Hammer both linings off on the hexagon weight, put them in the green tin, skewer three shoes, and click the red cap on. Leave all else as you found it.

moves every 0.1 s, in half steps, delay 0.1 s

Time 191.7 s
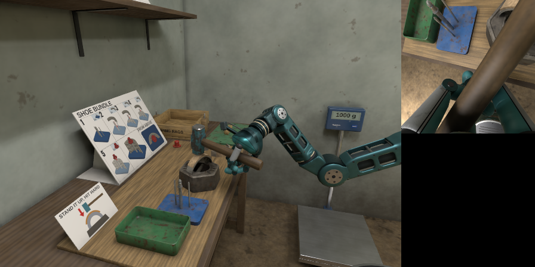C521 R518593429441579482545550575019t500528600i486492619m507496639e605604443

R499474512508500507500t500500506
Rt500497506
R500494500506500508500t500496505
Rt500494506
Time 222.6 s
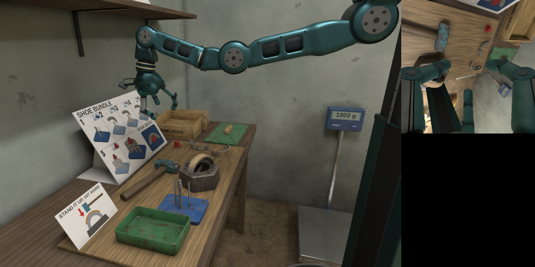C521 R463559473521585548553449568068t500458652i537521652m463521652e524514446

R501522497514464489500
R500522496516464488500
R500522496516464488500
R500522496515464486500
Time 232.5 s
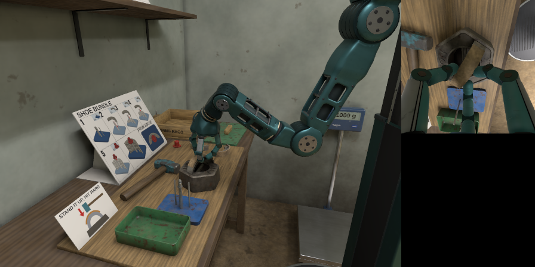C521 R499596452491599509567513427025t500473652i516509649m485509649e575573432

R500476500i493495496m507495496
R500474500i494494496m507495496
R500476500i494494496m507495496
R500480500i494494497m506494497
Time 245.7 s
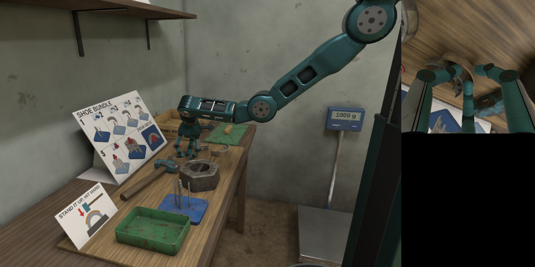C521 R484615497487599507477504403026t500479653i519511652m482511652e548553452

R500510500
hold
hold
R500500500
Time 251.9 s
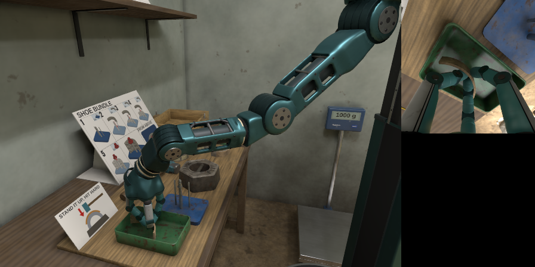C521 R463613389500600503598501481003t500492651i511506652m493504650e542545406

R500518500
hold
hold
hold
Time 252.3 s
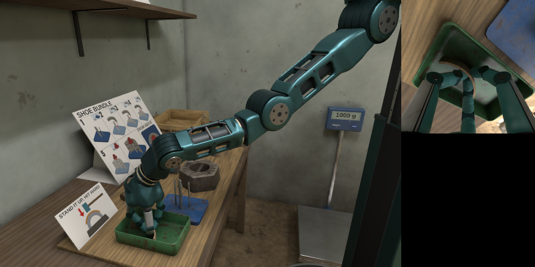C521 R463617389500600504598501482003t500492651i511506652m493504649e540543406

hold
Rt500501499i494496496m502499499
Rt500494501i500500499m496503502
Rt500490502i504503501m491505503
Rt500490502i505503501m491505503
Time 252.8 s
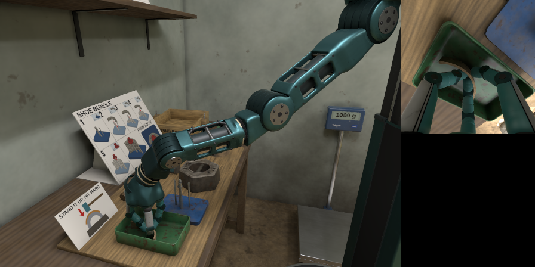C521 R463617389500600504598501482007t500489651i512507652m491505650e541543406

Rt500493501m492505502
Rt500498500m497502501
hold
Rt500501500m501500500
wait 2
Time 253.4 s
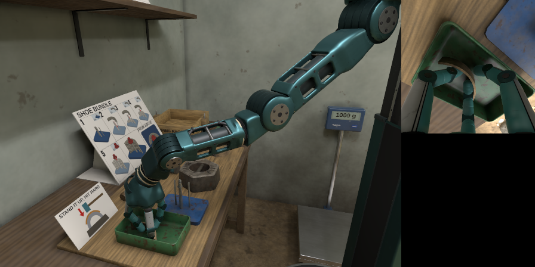C521 R463617389500600504598501482022t500481652i517510653m483510653e541543406

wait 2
R500492500
R500484500
R500470500
R500458500
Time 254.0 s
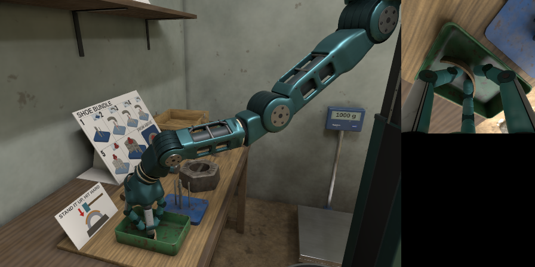C521 R463615389500600504598501482022t500481652i517510653m484510653e541544406

R500450500
R501450502
R500468500
R500490500
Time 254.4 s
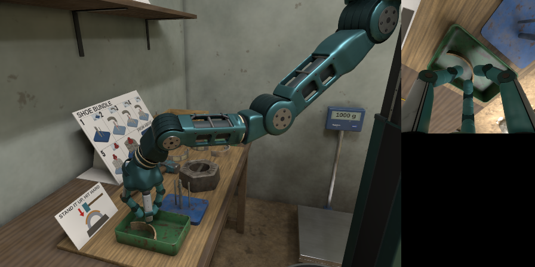C521 R463605389499600504598501482022t500481652i517510653m484510653e543546407

hold
hold
R493488517499508503500t500494500i504503500m495503500
R484474536497518508500t500489500i509505500m490506500
R478464557495528513500t500484500i513508500m486508500
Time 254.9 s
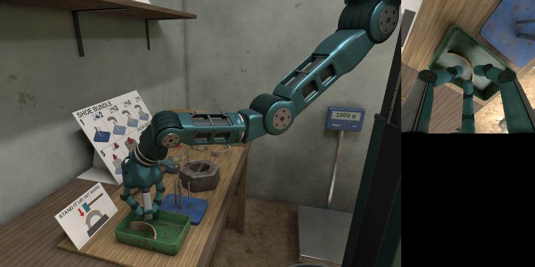C521 R462603390499600504598502480024t500480652i518510653m483510653e542546407

R477458569494534516500t500483500i515509500m485509500
R482458578493538517500t500483500i516509500m484509500
R486462578493540517500t500483500i516509500m484509500
R497470577492540515500t500483500i516509500m484509500
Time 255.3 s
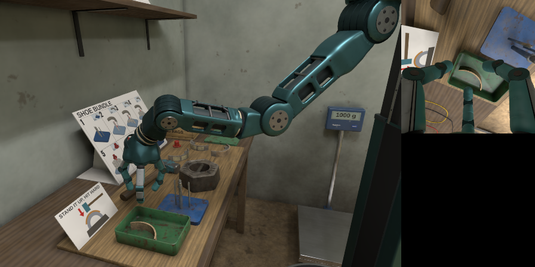C521 R458595404488599500590511457063t500459653i534520653m466520653e543549413

R504476578491540518500t500483500i516509500m484509500
R516484579491540518500t500483500i516509500m485509500
R523488576492538515500
R527490574492538515500i506503499
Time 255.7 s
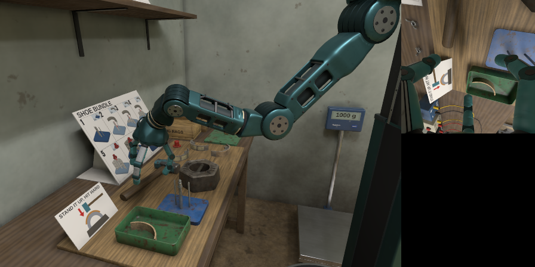C521 R458589420475597499571517431108t500437653i554531653m446531653e548555420

R531494574492540515500
R535496574491540513500
R537498573491540513500
R539500572489540514500
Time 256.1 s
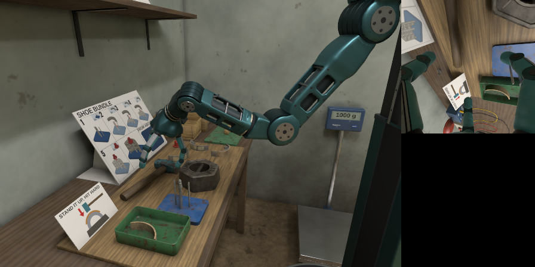C521 R465588436464593501546518413120t500431653i559534652m441534653e554562426

R540502574490540511500
R543502575490540511500
R543502575490540511500
R544504574490540511500
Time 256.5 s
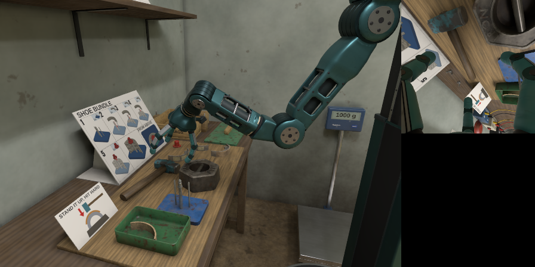C521 R473588452456590505516514402120t500431653i559534652m441534653e561566431

R544504574489540510500
R546506573489542510500
R544506574489542510500
R546508573490542507500
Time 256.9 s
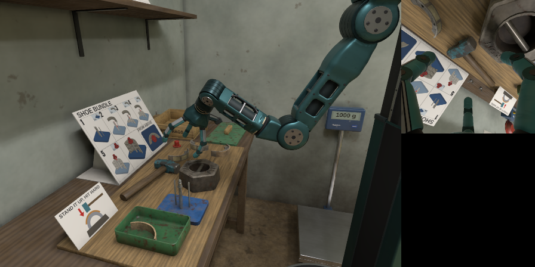C521 R483588469451586512485506401120t500431653i559534652m441534653e567569436

R546508573490540507500
R546510573489540505500
R546512573487542506500
R545514571487542506500
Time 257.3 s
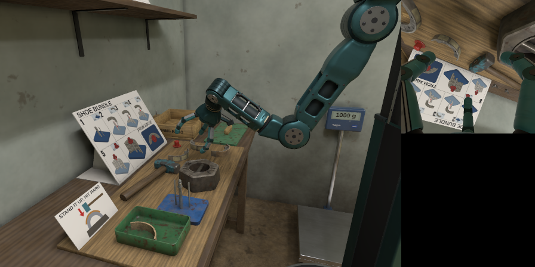C521 R493590485451585520456496410120t500431653i559534652m441534653e570570441

R546518569489542505500
R545518567489542505500
R545520567489542505500
R544520568488542503500
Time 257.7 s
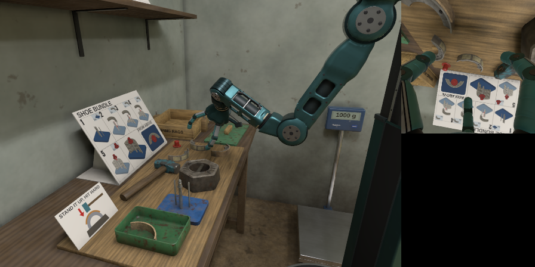C521 R503594500454585527431486429120t500431653i559534652m441534653e572570446

R543520566488542503500
R544522563488540503500
R541526558490538503500
R528534540493528503500
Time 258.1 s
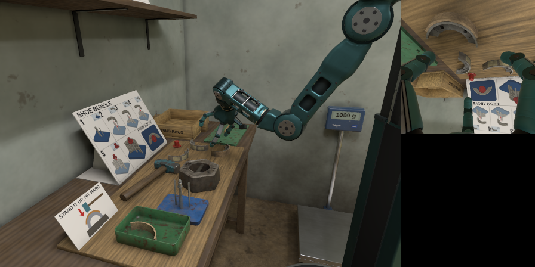C521 R511598512460586532415479451120t500431653i559534652m441534653e571568453

R514542520496514502500
R505530506
hold
R500500500
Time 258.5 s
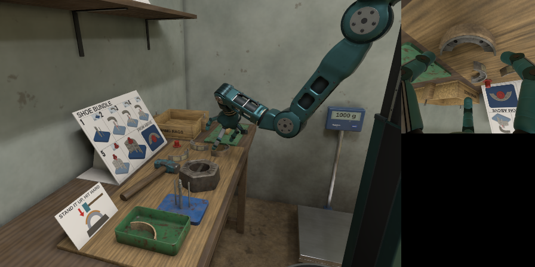C521 R517605520464587535409475467120t500431653i559534652m441534653e572568455

hold
R500502500
R499512503500494500500
R497524504500488500500
R497530504
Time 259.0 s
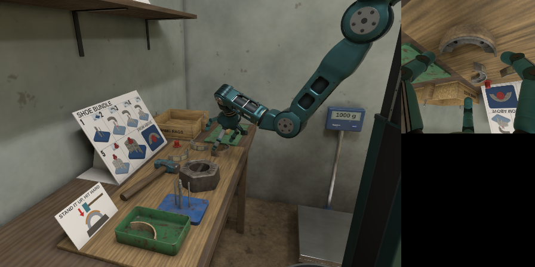C521 R516607520464587534409475466120t500431653i559534652m441534653e573568455

R497528504
R497518504
R495510504
R490506507
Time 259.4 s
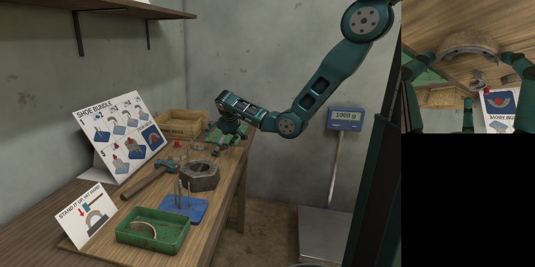C521 R516612521462587533411475462120t500431653i559534652m441534653e573568455

R484502512
R481500516
R479500517
R481500516
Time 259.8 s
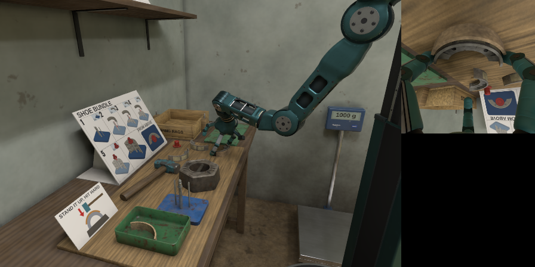C521 R513613523462587533411475462121t500431653i560534652m441534653e571566457

R483498515
R489498510t500501500
R494498505
R503492496
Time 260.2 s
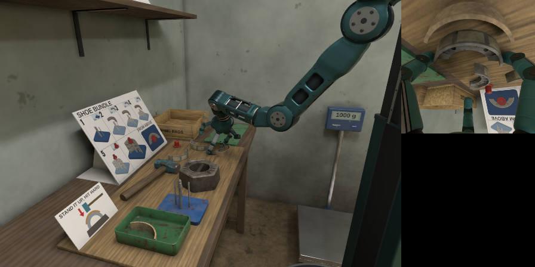C521 R509613527462587533411475462121t500431653i560534652m441534653e567564460

R509482491
R513470489
R513460489
R508472494
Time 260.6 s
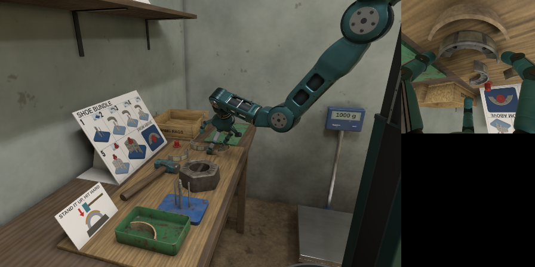C521 R511609525462587533411475462120t500432653i560534652m441534653e568564459

hold
R500500500
hold
R502500499500498500500t500502500i497498501m501499500
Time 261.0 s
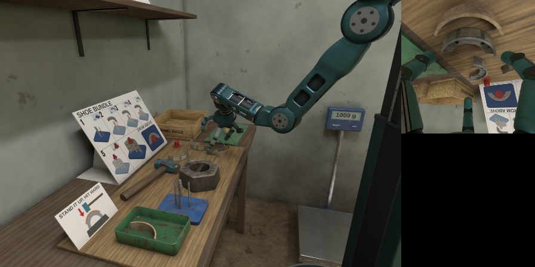C521 R512606524462587533411475462120t500432653i560534652m441534653e569565459

R505498496501492497500t500508500i492495501m506496500
R508498494501484493500t500511500i489494500m509495500
R510496493500480491500t500509500i491495500m509495500
R510498493499478489500t500506500i491495500m509495500
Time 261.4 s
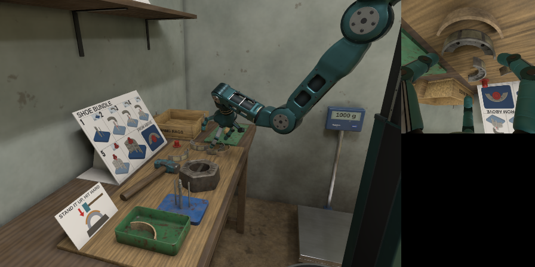C521 R513606524462587531413478457106t500439653i553530653m446531653e570565458

R510498493501478488500t500504500i490494500m510494500
R510496493502478490500t500505500i490494500m510494500
R511496490502478490500t500507500i490494500m510494500
R511498490501480488500t500508500i489494500m510494500
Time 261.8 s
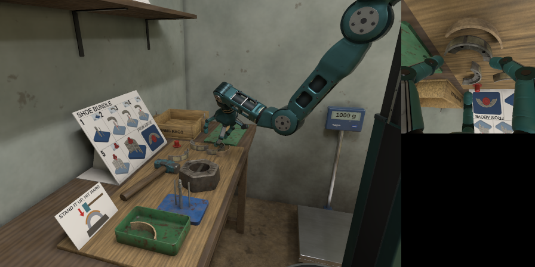C521 R515605522465590525419484443084t500446653i541524653m458524653e571567457

R509498491501480488500t500511500i489494500m511494500
R510496493502478490500t500512500i489494500m511494500
R510498493502478490500t500512500i489493500m511493500
R511500490499480489500t500512500i490494500m511493500
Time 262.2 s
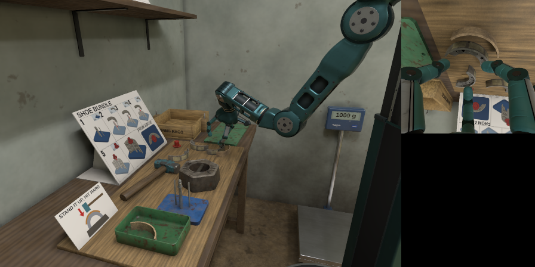C521 R517604520469593521428491431056t500459653i529517653m470517653e573568456

R509502491499480489500t500513500i494497500m506497500
R509504491502478490500t500512499i496498499m505497499
R510504493502478490500t500503499i494497498m506497498
R509504491502478490500t500502500i499499500m502499500
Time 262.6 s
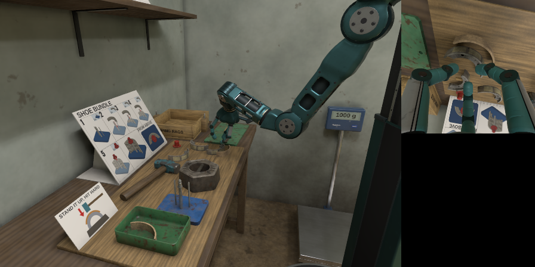C521 R520605518473595517440497420031t500475653i520511653m480512653e574569455

R511506490502480490500t500501500i499499500m501499500
R511508490499480489500t500505499i496498498m504498498
R510508493499478489500t500503500i501501500m499500500
R510510493502478490500
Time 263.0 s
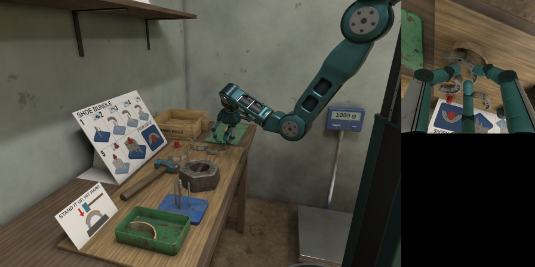C521 R522606516478597513453502412024t500477652i516509652m483510652e576570454

R509510491502478490500t500500501
R511510490502480490500
R509508491502480490500
R509508491501478488500
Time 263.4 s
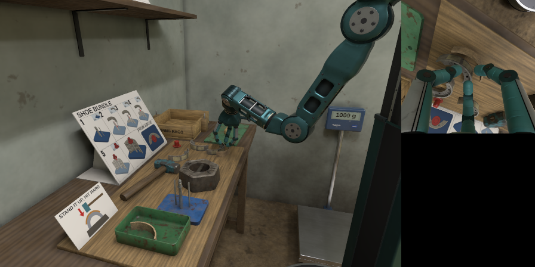C521 R524608514484598511468505405025t500479653i518510652m482510652e578571452

R509508491499480489500
R510508493500482491500
hold
hold
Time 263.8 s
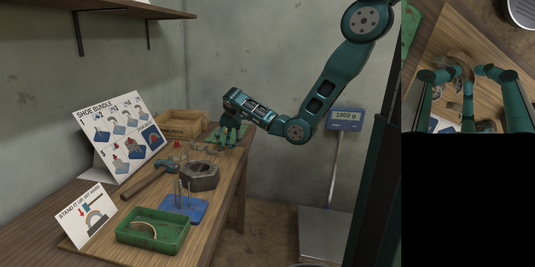C521 R526610512490599510483508402026t500479653i518510652m482511652e580572450

R500500500500500500500
hold
R499502498
R497512499500502500500
R495522498500504500500
R495524498
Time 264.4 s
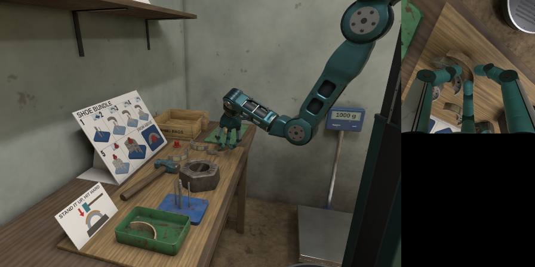C521 R526611512490599510484508402026t500479653i518510652m482511652e580572450

R497524499
R500522500
R502516499
hold
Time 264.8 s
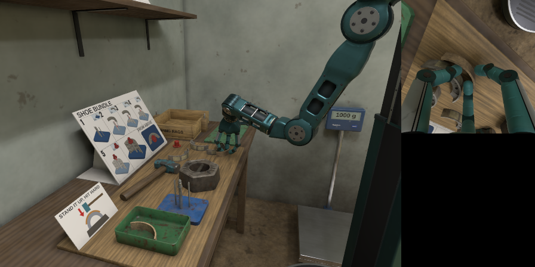C521 R526616512490599510483508402026t500479653i518510652m482511652e580572450

R500502500
hold
hold
Rt500503500i498499500m502499500
Rt500505500i496498500m504498500
